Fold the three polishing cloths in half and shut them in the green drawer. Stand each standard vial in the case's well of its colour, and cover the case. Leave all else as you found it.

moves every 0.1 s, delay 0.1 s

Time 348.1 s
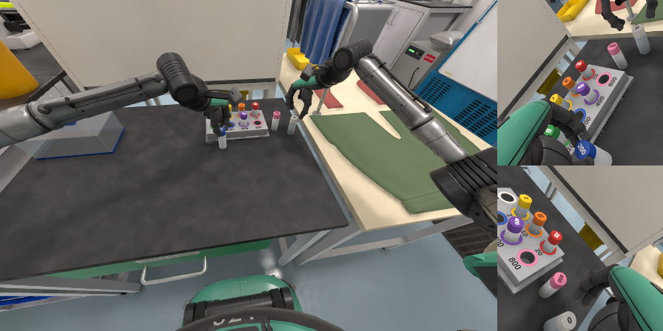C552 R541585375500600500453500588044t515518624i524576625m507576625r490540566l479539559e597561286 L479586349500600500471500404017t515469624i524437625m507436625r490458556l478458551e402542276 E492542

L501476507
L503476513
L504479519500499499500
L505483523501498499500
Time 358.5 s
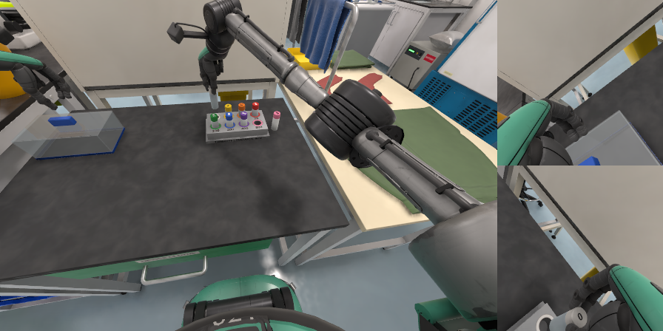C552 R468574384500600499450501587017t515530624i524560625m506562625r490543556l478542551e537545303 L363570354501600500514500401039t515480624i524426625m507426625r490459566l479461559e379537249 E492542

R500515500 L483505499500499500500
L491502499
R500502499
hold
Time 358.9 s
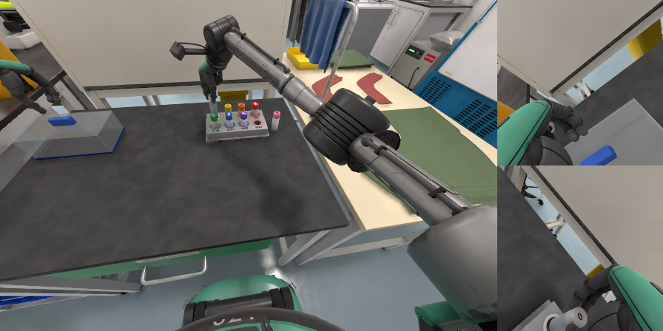C552 R467579384500600500450500587017t515530624i524560625m506562625r490543556l478542551e538547303 L357572354501600500515500401039t515480624i524426625m507426625r490459566l479461559e379537250 E492542

hold
hold
R500501500
R500503501501500500500
R499505501
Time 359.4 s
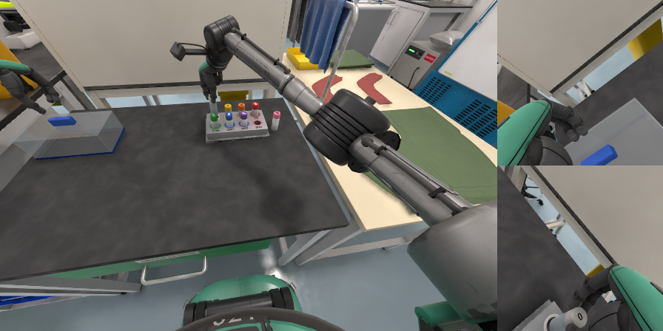C552 R467580384500600500450500587017t515530624i524560625m506562625r490543556l478542551e538547303 L357572354501600500515500401039t515480624i524426625m507426625r490459566l479461559e379537250 E492542

R500505501
R500505500
R500505499
R500505499
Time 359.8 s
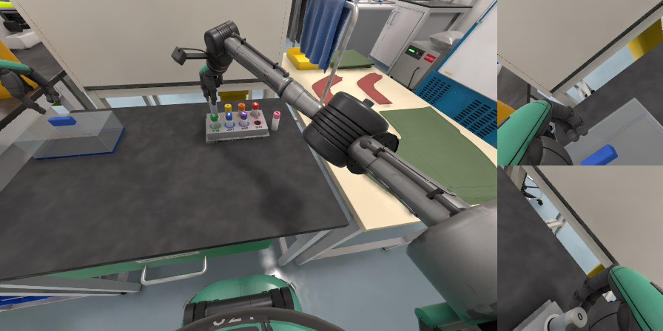C552 R467582384500600500450499587017t515530624i524560625m506562625r490543556l478542551e538549302 L357572354501600500515500401039t515480624i524426625m507426625r490459566l479461559e379537250 E492542

R500505500
R500505500
R500505500
R500505500
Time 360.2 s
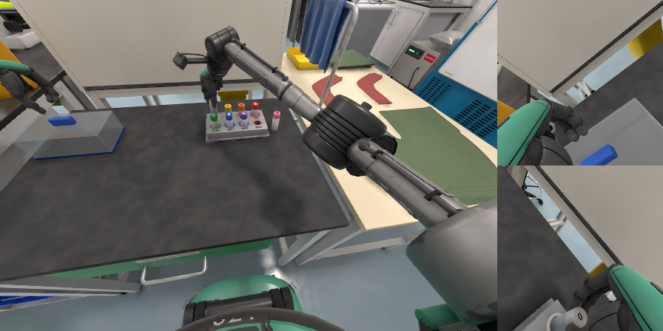C552 R467584384500600500450500587017t515530624i524560625m506562625r490543556l478542551e538550302 L357572354501600500515500401039t515480624i524426625m507426625r490459566l479461559e379537250 E492542

R501505500
R500505499
R500505499
R500505499
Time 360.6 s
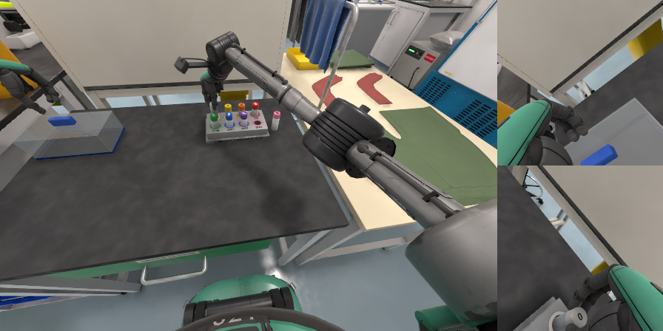C552 R467587384500600500450499587017t515530624i524560625m506562625r490543556l478542551e538551302 L357572354501600500515500401039t515480624i524426625m507426625r490459566l479461559e379537250 E492542

R500505500
R500505500
R500505500
R500505500
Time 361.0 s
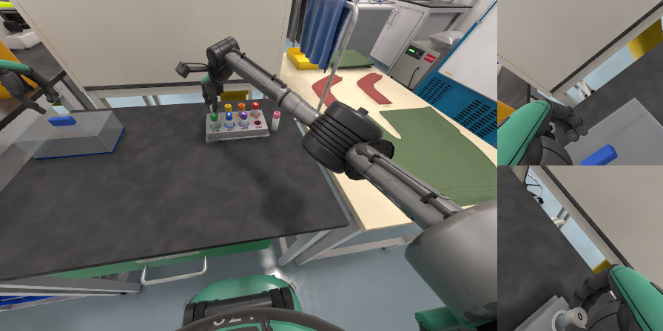C552 R467589384500600500450499587017t515530624i524560625m506562625r490543556l478542551e538552302 L357572354501600500515500401039t515480624i524426625m507426625r490459566l479461559e379537250 E492542

hold
R500499500500500500500
R500499500
hold
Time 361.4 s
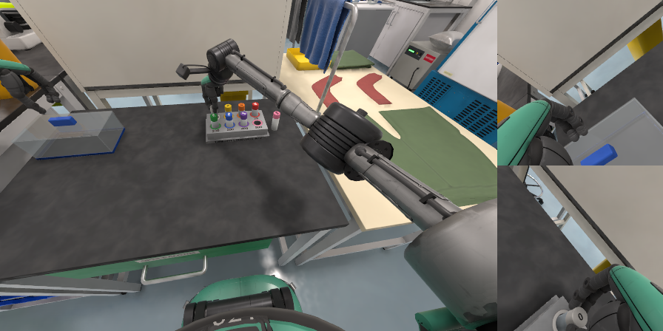C552 R467589384499600501450499587017t515529624i524559625m506562625r490543556l478542551e538552302 L357572354501600500515500401039t515480624i524426625m507426625r490459566l479461559e379537250 E492542

hold
hold
hold
Rt501508498i499495499m500496499
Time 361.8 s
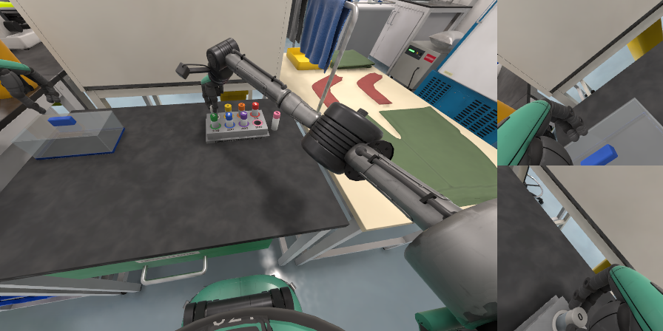C552 R467589384499600501450499587017t515529624i524559625m506562625r490543556l478542551e538552302 L357572354501600500515500401039t515480624i524426625m507426625r490459566l479461559e379537250 E492542

Rt500501500i500499500m500499500
Rt500499500i500501500m500501500
Rt500499500i500502500m500502500
Rt500498500i500502500m500502500
Rt500498500i500503500m500503500
Rt500492500i500511500m500507500r500499502l500499501
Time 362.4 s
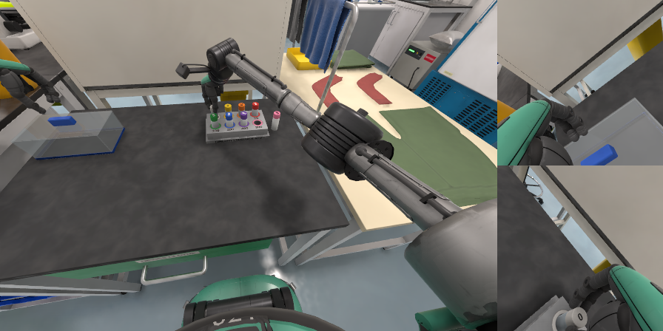C552 R467589384499600501450499587023t515526624i524562626m506565625r490543556l478542551e538552302 L357572354501600500515500401039t515480624i524426625m507426625r490459566l479461559e379537250 E492542

Rt500494500m500507500r500498506l500499503
Rt500497500i499507500r500499504l501497504
Rr500497504l501498505
Rr500498504l500500503
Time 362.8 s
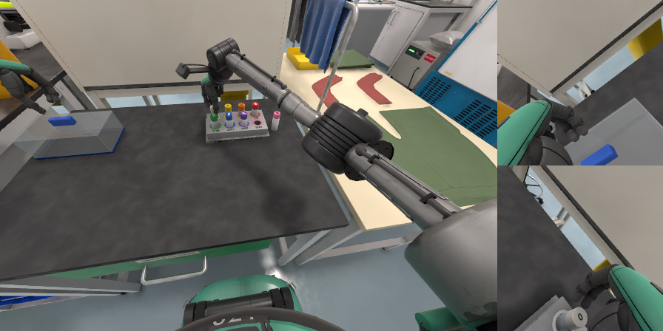C552 R467589384499600501450499587036t515521624i524572626m506572625r490541561l479539555e538552302 L357572354501600500515500401039t515480624i524426625m507426625r490459566l479461559e379537250 E492542

Rl500500503
Rl500500503
Rr500500502l500500502
Rl501500502
Rr500501501
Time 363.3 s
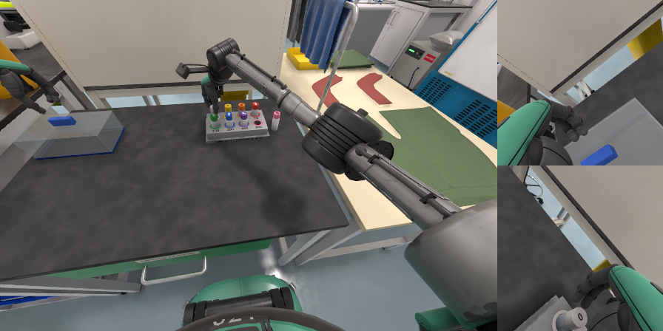C552 R467589384499600501450499587035t515522624i524572626m506572625r490539565l479539559e538552302 L357572354501600500515500401039t515480624i524426625m507426625r490459566l479461559e379537250 E492542

R500497500r500501501
R500491500
R502483499
R507477499500501500500
R516478499500502500500
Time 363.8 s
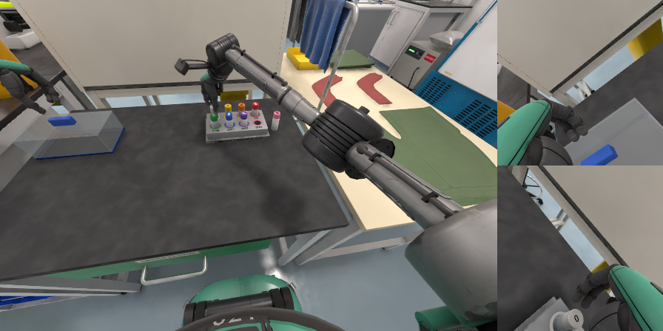C552 R468583384499600501451499587035t515522624i524572626m506572625r490540566l479539560e539550302 L357572354501600500515500401039t515480624i524426625m507426625r490459566l479461559e379537250 E492542

R527485498500502500500
R536493498500503500500t500496500i500504499m500504500
R540497498499503500500
R540498498499502500500i500504500
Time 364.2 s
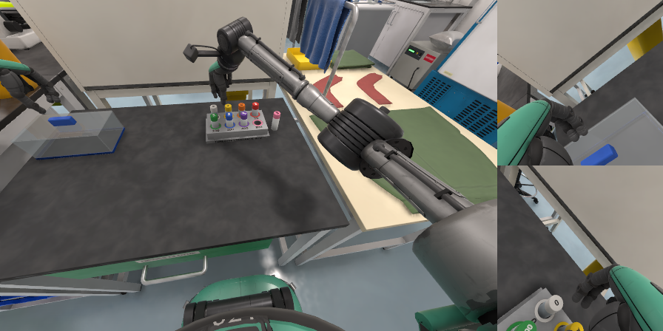C552 R481579383499600501454499589041t515519624i524575625m506575625r490540566l479539560e551553303 L357572354501600500515500401039t515480624i524426625m507426625r490459566l479461559e379537250 E492542

R539499497499502500500
R539499497e533505496
R539500497500502499500
R539500497500502499500
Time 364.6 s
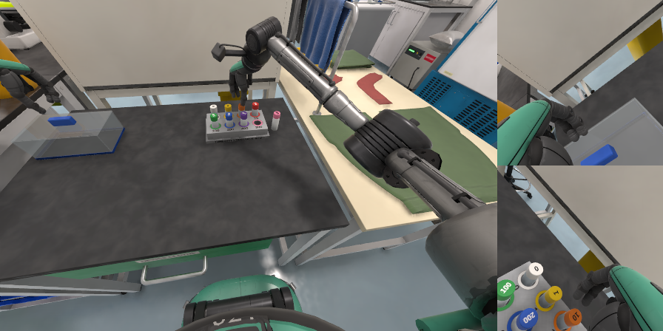C552 R496578383499600501456499590043t515518624i524577626m506576625r490540566l479539560e565556302 L357572354501600500515500401039t515480624i524426625m507426625r490459566l479461559e379537250 E492542

R539502497499502500500
R539501498499502500500
R539503498
R537504498500502500500
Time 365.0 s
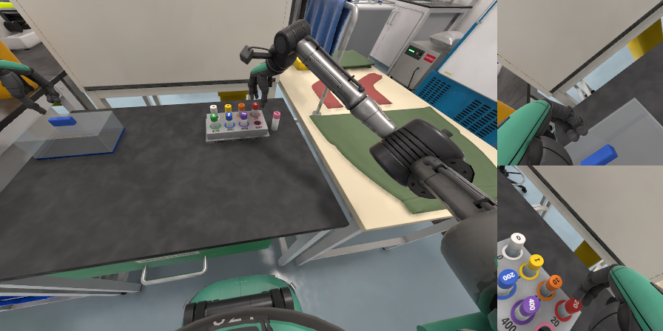C552 R514579382500600501459499591044t515518624i524576626m506576625r490540566l479539560e577558298 L357572354501600500515500401039t515480624i524426625m507426625r490459566l479461559e379537250 E492542

R533507497
R526509498500501500500
R517511499
R509510499
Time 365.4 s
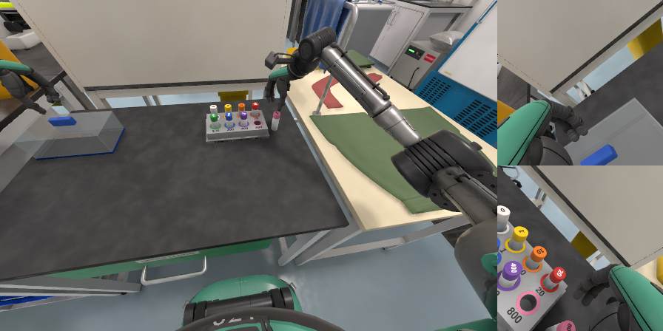C552 R525583381499600501460499592044t515518624i524576626m506576625r490540566l479539560e584561294 L357572354501600500515500401039t515480624i524426625m507426625r490459566l479461559e379537250 E492542

hold
R500501500
R500500500
hold
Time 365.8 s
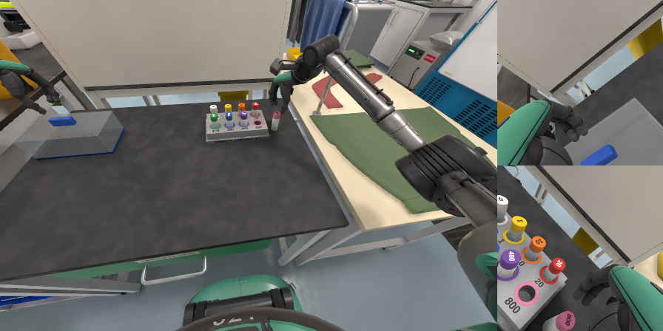C552 R526585381500600500460499592044t515518624i524576626m506576625r490540566l479539560e585561294 L357572354501600500515500401039t515480624i524426625m507426625r490459566l479461559e379537250 E492542

hold
R500500500500501500500
hold
hold
R500502499t500502500i500499500m500499500
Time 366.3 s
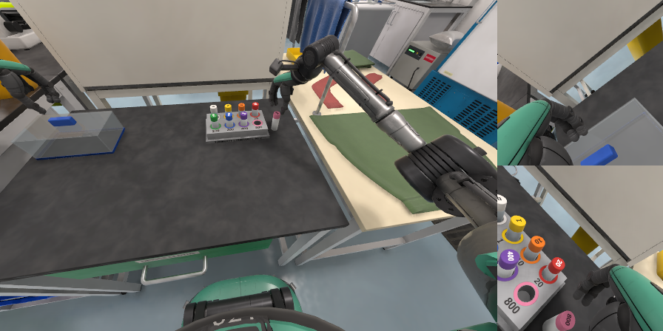C552 R526585381500600500461499592043t515518624i524576626m506576625r490540566l479539560e585561294 L357572354501600500515500401039t515480624i524426625m507426625r490459566l479461559e379537250 E492542

R500505499t501506499i500497499m500497499r500500499l500500499
R500508500t500502500i500497500m500498500r499500500
R499509500t500504500i500498500m500498500r500500499
R499510500499500499500t500508499i500496499m500496499r500500498l500500498
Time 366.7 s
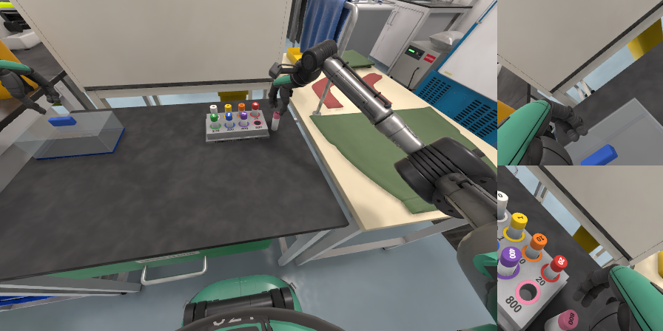C552 R526588381500600500461500592037t515522624i524574625m506574625r490540565l479539559e585562293 L357572354501600500515500401039t515480624i524426625m507426625r490459566l479461559e379537250 E492542

R500510500t500501500i500499500m500499500r500500501l500500501
R500509500t500497500r500500501l500500501e502500499
R499507499t500494501i500502501m500502501
hold
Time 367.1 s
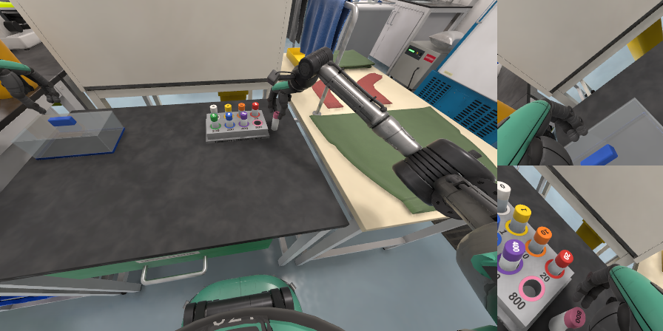C552 R525592381500600500461501592037t515521624i524573625m506573625r490540566l479539560e585563293 L357572354501600500515500401039t515480624i524426625m507426625r490459566l479461559e379537250 E492542

hold
hold
R501500500t500505500i500494500m500495500
hold
Rt500505500i500494500m500495500
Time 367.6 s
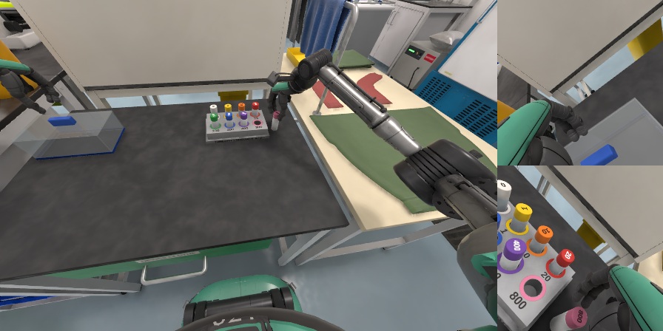C552 R526592381500600500461501592030t515524624i524568626m506569625r490540566l479539560e585563293 L357572354501600500515500401039t515480624i524426625m507426625r490459566l479461559e379537250 E492542

Rt500504500i500494500m500495500
Rt500504500i500494500m500495500
Rt500504500i500494500m500495500
Rt500504500i500494500m500495500
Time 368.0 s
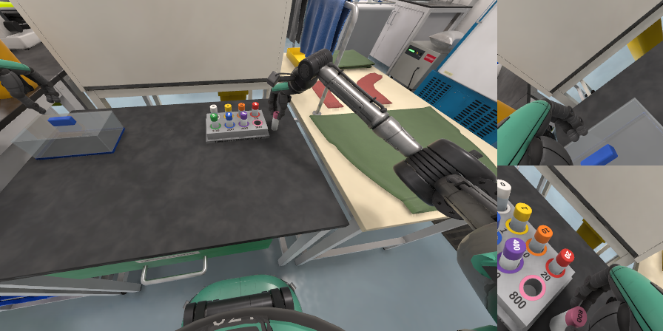C552 R526592381500600500461501592020t515528624i524562626m506564626r490540566l479539560e585563293 L357572354501600500515500401039t515480624i524426625m507426625r490459566l479461559e379537250 E492542

Rt500499500i500494500m500497500
Rt500504499i500497499m500498499
Rt501511497i499496498m500496498r500501498l500500498
Rt501517495i499496497m500495497r500500497l501500497
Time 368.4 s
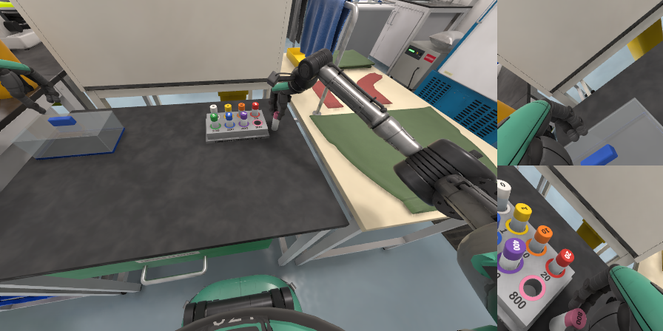C552 R526592381500600500461501592018t515528624i524560626m506562625r490540565l478539559e585563293 L357572354501600500515500401039t515480624i524426625m507426625r490459566l479461559e379537250 E492542

Rt501512497i499496498m500496498
Rt501512497i499494498m500495498r500500497l501501497
Rm500494498r500500497
Rl500500498
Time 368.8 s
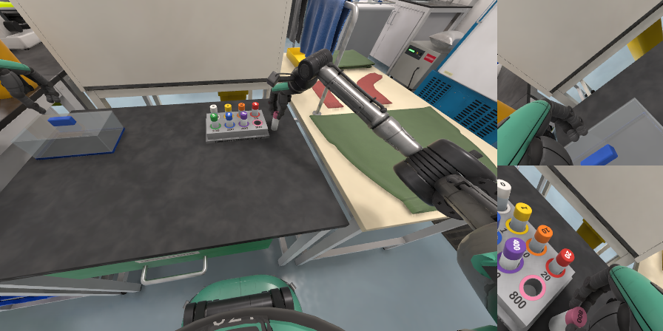C552 R526592381500600500461501592018t515529624i524561625m506563625r490540562l479540556e585563293 L357572354501600500515500401039t515480624i524426625m507426625r490459566l479461559e379537250 E492542

Rr500500497l500500498
Rt501512497i499493498l500500498
Rm499493498r500501497l500501498
Rt501513497l500501498
Rr500501498l500501498
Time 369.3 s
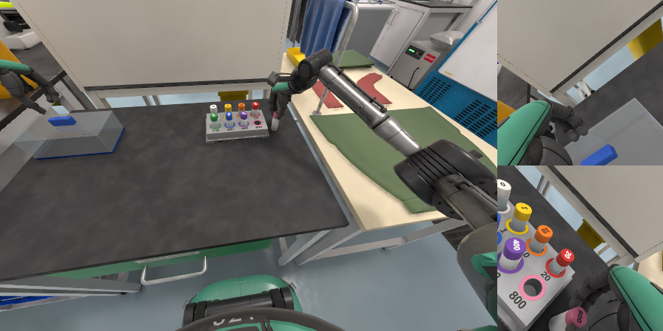C552 R526592381500600500461501592017t515529624i524560625m506562625r490541558l479540553e585563293 L357572354501600500515500401039t515480624i524426625m507426625r490459566l479461559e379537250 E492542

hold
Rt501514496i498493498m500493497r499501499l500501499
hold
Rr499501499
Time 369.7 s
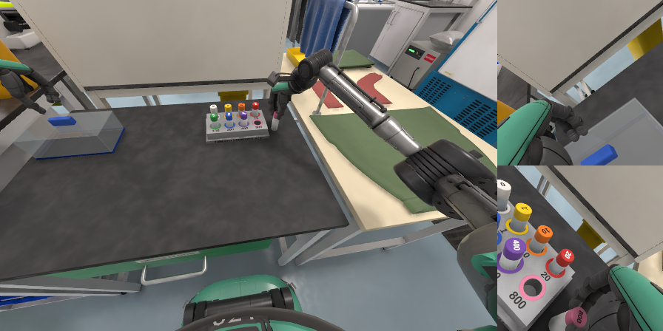C552 R526592381500600500461501592017t515529624i524560625m506562625r490542556l478542551e585563293 L357572354501600500515500401039t515480624i524426625m507426625r490459566l479461559e379537250 E492542

Rt501515496r500502499
R500498500
R500497500i499492498
R500494500t501516495i499492497
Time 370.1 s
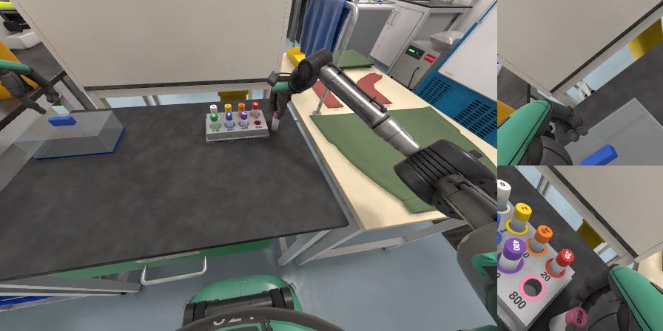C552 R526591381500600499461501592017t515530624i524560626m506562625r490543556l478542551e585563293 L357572354501600500515500401039t515480624i524426625m507426625r490459566l479461559e379537250 E492542

R500491499
R500488499
R500487500
R499484500
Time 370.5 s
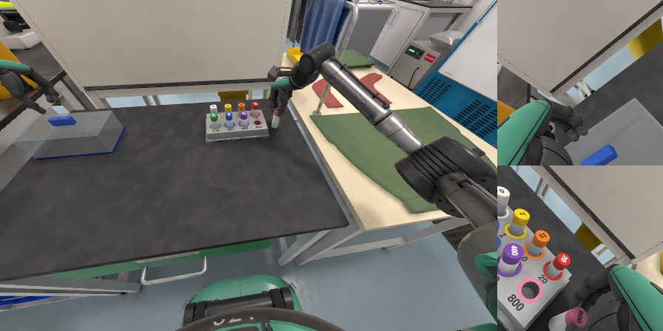C552 R526587381500600500461500592017t515530624i524560625m506563625r490543556l478542551e585561294 L357572354501600500515500401039t515480624i524426625m507426625r490459566l479461559e379537250 E492542

R498480500
R495476499
R489475497
R482476496
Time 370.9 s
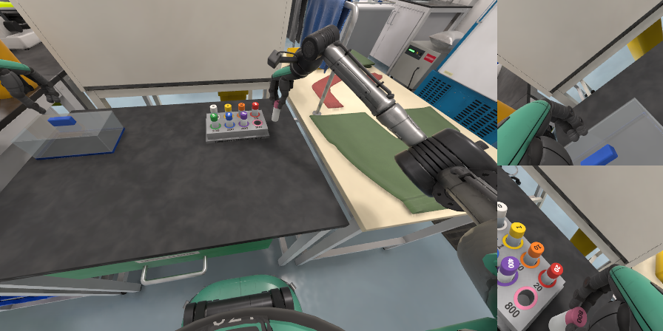C552 R522577380500600500461500592017t515530624i524560625m506563625r490543556l478542551e583558296 L357572354501600500515500401039t515480624i524426625m507426625r490459566l479461559e379537250 E492542

R478480495501500499500
R475487494
R472497494500499499500
R475505495500499499500
